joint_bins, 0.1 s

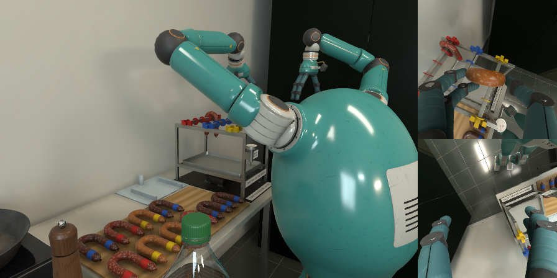R joints 123 91 -66 115 127 -111 -30, 329 -278 403, 0 0 -100, 0 100 0, 126, tips 0 -75 146, 12 74 147, -12 74 147. L joints 133 63 -81 111 -74 58 -55, 456 -19 416, 41 -50 -76, -74 -67 4, 53, tips 0 38 145, 12 -43 147, -12 -22 144. Torso joints 460. Base. Camera -476 757 504, 81 -54 -23, -55 -83 1

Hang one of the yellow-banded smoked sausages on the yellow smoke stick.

129 128 128 128 128 128 128 255 128 128 128 128 128 128 128 128 128 128 121 124 126 123 114 122 78 128 128 128 128 128 128 128 128 128 127 128 128 128
